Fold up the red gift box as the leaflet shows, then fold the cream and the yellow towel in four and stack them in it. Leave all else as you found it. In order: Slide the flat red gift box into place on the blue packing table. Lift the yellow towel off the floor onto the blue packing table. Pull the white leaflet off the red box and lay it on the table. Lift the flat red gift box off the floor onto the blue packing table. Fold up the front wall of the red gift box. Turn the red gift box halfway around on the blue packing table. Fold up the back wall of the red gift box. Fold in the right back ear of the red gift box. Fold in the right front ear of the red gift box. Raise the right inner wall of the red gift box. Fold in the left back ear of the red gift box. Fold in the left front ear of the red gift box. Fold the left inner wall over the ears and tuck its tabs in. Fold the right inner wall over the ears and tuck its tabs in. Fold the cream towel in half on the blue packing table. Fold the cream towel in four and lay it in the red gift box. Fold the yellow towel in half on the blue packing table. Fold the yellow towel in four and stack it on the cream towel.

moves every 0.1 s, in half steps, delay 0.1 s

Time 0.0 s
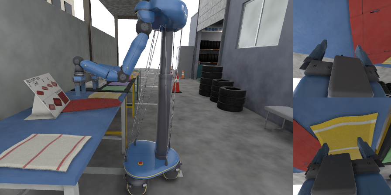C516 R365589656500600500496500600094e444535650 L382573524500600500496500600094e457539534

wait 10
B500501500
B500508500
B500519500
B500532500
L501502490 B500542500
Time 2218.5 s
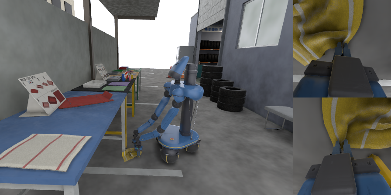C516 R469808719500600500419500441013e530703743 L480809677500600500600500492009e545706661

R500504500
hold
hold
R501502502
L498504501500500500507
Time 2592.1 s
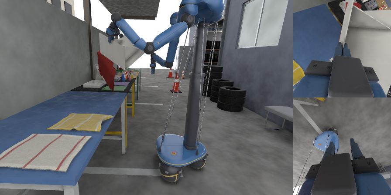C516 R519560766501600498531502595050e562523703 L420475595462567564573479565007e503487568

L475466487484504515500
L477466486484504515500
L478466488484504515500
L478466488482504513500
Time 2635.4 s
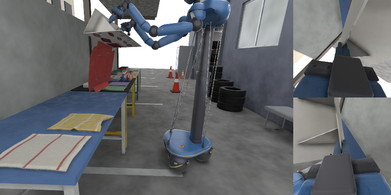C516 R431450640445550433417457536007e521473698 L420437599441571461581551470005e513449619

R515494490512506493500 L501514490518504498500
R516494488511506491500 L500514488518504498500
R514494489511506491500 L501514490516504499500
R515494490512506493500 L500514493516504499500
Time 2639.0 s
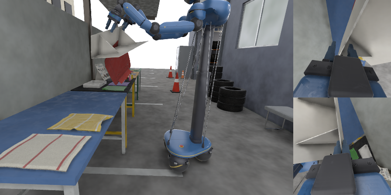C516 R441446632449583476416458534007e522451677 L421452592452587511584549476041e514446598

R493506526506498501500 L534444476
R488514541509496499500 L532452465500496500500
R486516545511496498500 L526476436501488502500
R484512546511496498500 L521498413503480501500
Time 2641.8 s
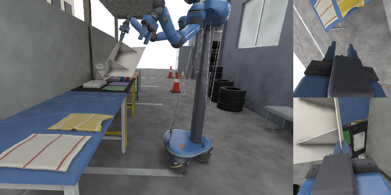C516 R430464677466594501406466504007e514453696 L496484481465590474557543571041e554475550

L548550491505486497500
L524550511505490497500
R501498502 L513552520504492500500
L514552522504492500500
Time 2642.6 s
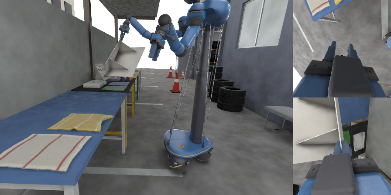C516 R430464677466594501406466504007e514453697 L510510485473593476544534583041e565493558

L522554527506492498500
L523556528507492496500
L522554531507492496500
L526554533505490497500
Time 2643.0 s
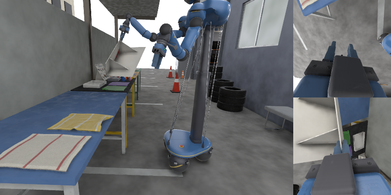C516 R430464677466594501406466504007e514453696 L514522491476595479540529587041e569500564

L529556534505492497500
R503496501 L529556534507492496500
L528554537507492496500
L530556540507492496500
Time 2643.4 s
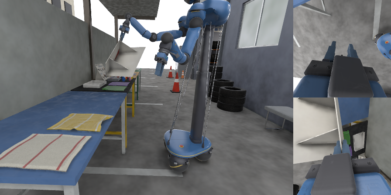C516 R430464677466594501406466503007e514453697 L520535499481596481535524591041e573508571

L531554542507492496500
L531554542507492496500
L532552543505492497500
L536552546507492496500
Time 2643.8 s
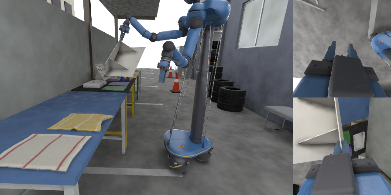C516 R430464677466594501406466504007e514453696 L527547508484598485530519594041e579514580

L538550549507492496500
L538550549507492496500
L538548552507492496500
L539548554508492495500
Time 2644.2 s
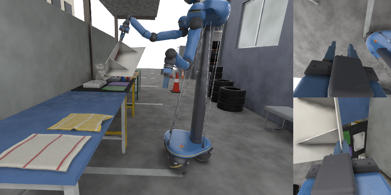C516 R430465677466594501406466504007e514453696 L535558519489599489524514596041e586519590

L540546555507492493500
L535538549506492494500
L519518526
L506504506
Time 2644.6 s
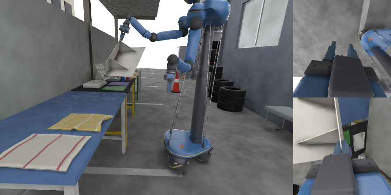C516 R430464677466594501406466504007e514453696 L542566528493599492520509598041e591522598

hold
hold
hold
hold
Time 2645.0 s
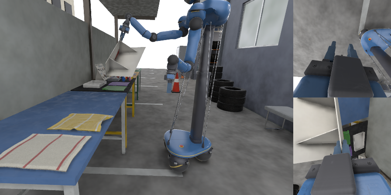C516 R430465677466594501406466504007e514453696 L542566528493599493520509598041e591522597

hold
R503494501
hold
R502496499
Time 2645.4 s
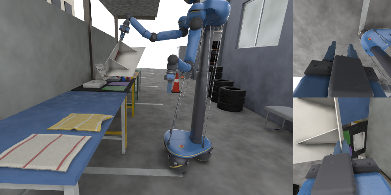C516 R430464677466594501406466504007e514453696 L542566528493599493520509598041e591522597

hold
hold
hold
B500503500
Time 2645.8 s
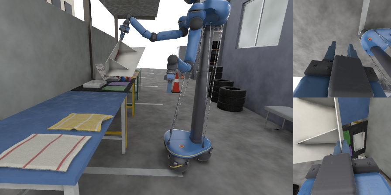C516 R430464677466594501406466504007e514453696 L542566528493599493520509598041e591522597

B501509500
B501516500
B502523500
B503529500
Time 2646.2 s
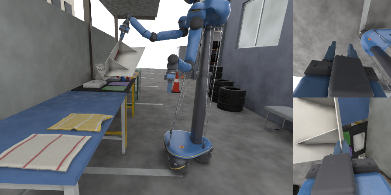C516 R430464672466594500406466504007e514453690 L542566523493599492520509598041e591522591

B504535500
B504540500
B504545500
B504548499
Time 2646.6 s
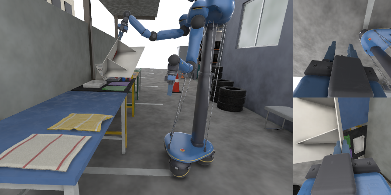C516 R429464654466594501406466504007e512453673 L541566505493599492520509598041e589522574

B504552499
B505554500
B505556500
B505558500
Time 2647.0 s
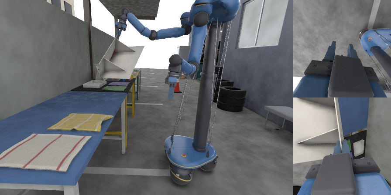C516 R428464633466594501406466504007e512453655 L540566484493599492520509598041e589522556

B505559500
B506559500
B506559500
B505557500
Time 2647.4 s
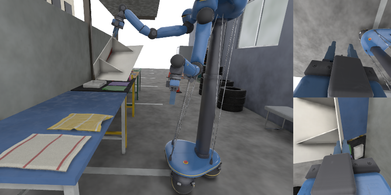C516 R426464606466594501406466504007e510453629 L538566457493599493520509598041e587522530

B505554500
B505551500
B504548500
B504544499
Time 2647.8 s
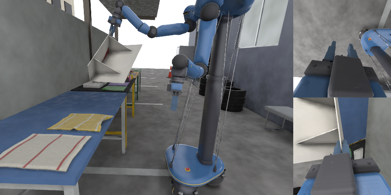C516 R425464580466594501406466504007e509453599 L537566431493599493520509598041e585522500

B504538499
B503533500
B502527501
B502521500
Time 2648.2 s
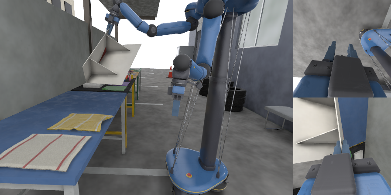C516 R424464564466594501406466504007e508453584 L536567415493599493520508598041e585522485

B502515500
B501509500
hold
hold
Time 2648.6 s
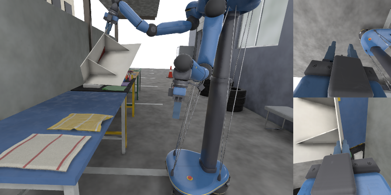C516 R424464560466594501406466504007e507453580 L535566411493599493520508598041e584522481

hold
hold
hold
hold
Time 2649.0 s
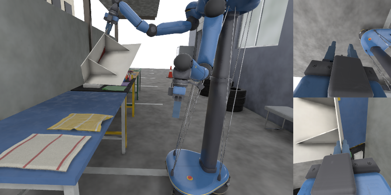C516 R424464562466594501406466504007e507453580 L535566412493599492520509598041e584522481

hold
hold
hold
hold
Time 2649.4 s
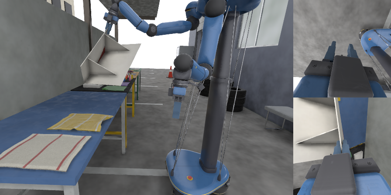C516 R424464560466594501406466504007e507453580 L535566411493599493520509598041e584522481

hold
hold
hold
hold
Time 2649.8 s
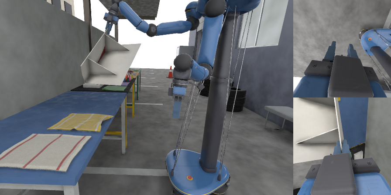C516 R424464561466594501406466504007e507453580 L535566412493599493520509598041e584522481

hold
hold
hold
hold
hold
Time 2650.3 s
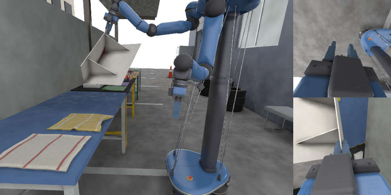C516 R424464561466594501406466504007e507453580 L535566412493599493520509598041e584522481

hold
hold
hold
hold
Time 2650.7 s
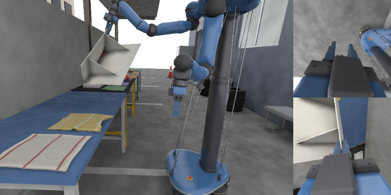C516 R424464561466594501406466504007e507453580 L535566412493599493520509598041e584522481

hold
hold
hold
hold
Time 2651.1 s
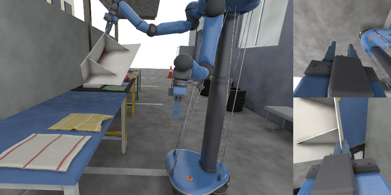C516 R424464561466594501406466504007e507453580 L535566412493599493520509598041e584522481

hold
hold
hold
hold
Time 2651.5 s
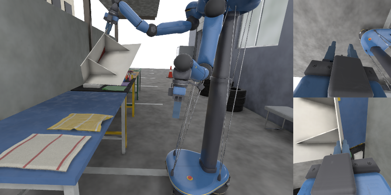C516 R424464561466594501406466504007e507453580 L535566412493599493520509598041e584522481

hold
hold
hold
hold
hold
